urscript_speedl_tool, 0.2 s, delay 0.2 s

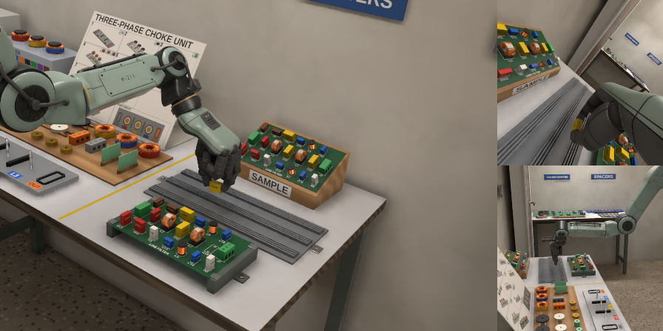R -4 558 1026, 3 100 -2, 89 -3 -46, 9, tips 19 37 149, 21 77 150, 9 52 78, -13 49 70. Base. Camera 628, 5 45 89, 99 -12 0

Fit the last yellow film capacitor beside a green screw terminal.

speedl(in_tool([-0.134, 0.048, -0.040, -0.03, 0.01, -0.98]), a=5)
rq_move(255)
set_thumb([0.000, 0.000, 0.000])
set_index([0.000, 0.000, 0.000])
set_middle([0.000, 0.000, 0.000])
set_ring([0.000, 0.000, 0.000])
set_base([0.000, 0.000, 0.00])
